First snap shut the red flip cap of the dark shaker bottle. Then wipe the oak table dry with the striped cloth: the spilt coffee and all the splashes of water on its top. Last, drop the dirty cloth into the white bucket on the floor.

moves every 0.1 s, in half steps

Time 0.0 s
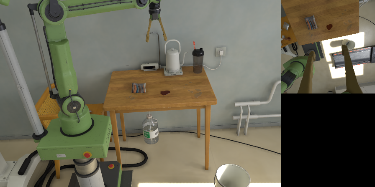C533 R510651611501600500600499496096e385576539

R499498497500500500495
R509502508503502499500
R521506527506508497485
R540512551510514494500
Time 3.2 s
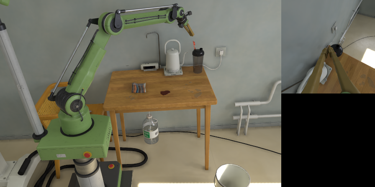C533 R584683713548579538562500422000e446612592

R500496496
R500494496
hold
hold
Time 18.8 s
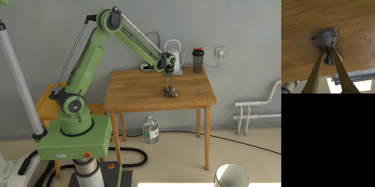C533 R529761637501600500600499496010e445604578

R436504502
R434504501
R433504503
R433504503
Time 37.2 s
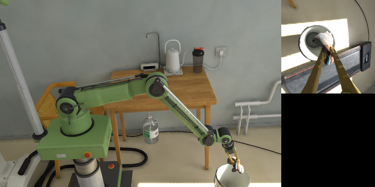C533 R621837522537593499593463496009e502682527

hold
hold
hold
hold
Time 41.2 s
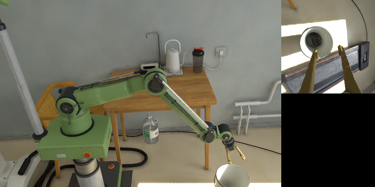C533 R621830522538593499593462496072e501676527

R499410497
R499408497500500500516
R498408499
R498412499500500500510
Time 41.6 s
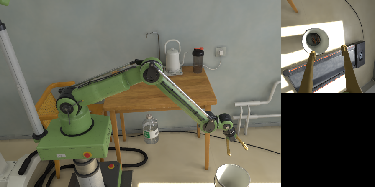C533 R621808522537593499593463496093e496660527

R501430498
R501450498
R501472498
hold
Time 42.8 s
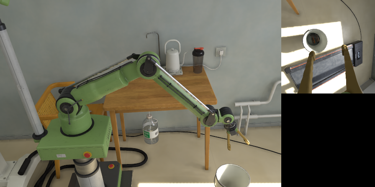C533 R621799522538593499593462496096e493651527

hold
hold
hold
hold
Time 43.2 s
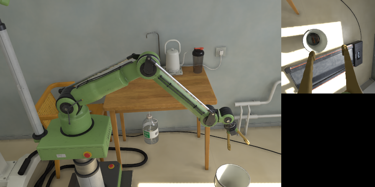C533 R621799522538593499593462496096e493651527

hold
hold
hold
hold
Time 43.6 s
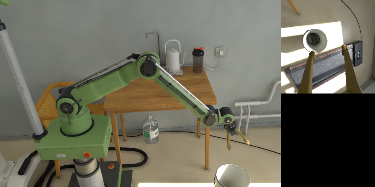C533 R621799522538593499593462496096e493651527

done
